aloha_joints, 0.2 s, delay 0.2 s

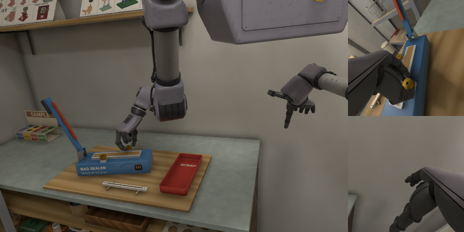R joints -36 7 131 143 60 -107, 304 -285 172, 33 -8 -94, 55 -79 26, 96, tips 15 -12 123, 26 105 124, 5 106 125, -16 106 122, -40 102 103. L joints 16 -1 65 -34 -96 114, 442 371 102, 0 0 -100, 39 -92 0, 28, tips 15 -25 124, 22 -68 126, 5 -68 126, -12 -42 57, -28 -39 51. Torso joints 722. Base. Camera -562 318 570, 93 -14 -34, -18 -98 -9
[0.278, -0.010, 1.133, -0.595, -1.682, 1.995, 0.29, 0.015, -0.025, 0.124, 0.022, -0.068, 0.126, 0.005, -0.068, 0.126, -0.012, -0.042, 0.057, -0.028, -0.039, 0.051, -0.635, 0.117, 2.294, 2.497, 1.049, -1.875, 1.00, 0.015, -0.012, 0.123, 0.026, 0.105, 0.124, 0.005, 0.106, 0.125, -0.016, 0.106, 0.122, -0.040, 0.102, 0.103, 0.722, 0.000, 0.000, 0.000]

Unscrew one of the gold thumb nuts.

[0.003, 0.028, 1.474, -0.576, -1.208, 1.230, 0.34, 0.015, -0.022, 0.124, 0.022, -0.070, 0.126, 0.005, -0.070, 0.125, -0.011, -0.040, 0.066, -0.027, -0.038, 0.058, -0.635, 0.116, 2.294, 2.496, 1.048, -1.875, 1.00, 0.015, -0.012, 0.123, 0.026, 0.105, 0.124, 0.005, 0.106, 0.125, -0.016, 0.106, 0.122, -0.040, 0.102, 0.103, 0.722, 0.000, 0.000, 0.000]
